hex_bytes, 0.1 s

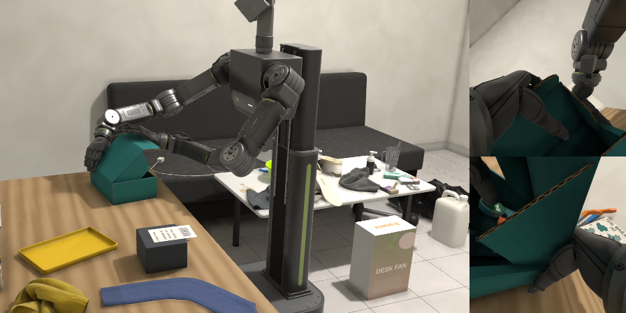R -463 662 1850, -3 96 -27, -11 -27 -96, 81, tips 13 -11 103, 12 96 101, 2 91 105, -11 90 102, -23 88 86. L -375 563 1871, -88 40 -25, 40 91 7, 81, tips 13 13 102, 17 -87 105, 3 -90 105, -10 -90 102, -25 -88 86. Base. Camera 1499, 1 31 95, 100 -3 0

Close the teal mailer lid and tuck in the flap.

8008008008008008001078008008008007E98078008008008008008008008008007EB7EE8408F1801803000800800800800800800800800800800800800800800800800800800
